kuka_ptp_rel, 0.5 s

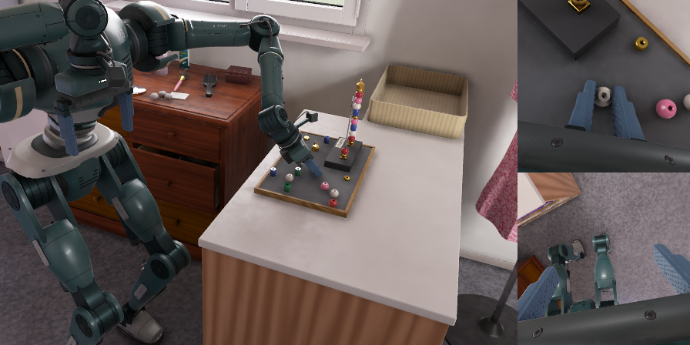R joints 130 52 -102 115 -60 97 -117, 362 -205 302, 0 0 -100, 0 -100 0, 110. L joints 93 52 -121 104 -137 74 -64, 523 360 28, 45 46 -76, 72 -70 0, 20. Torso joints 357. Base. Camera 991 -664 685, -46 72 -52, 82 56 5

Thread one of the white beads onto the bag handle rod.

L: PTP_REL {A1 7.20, A2 3.79, A3 2.90, A4 4.01, A5 5.77, A6 4.63, A7 -6.69}
L: GRIP(0.5)
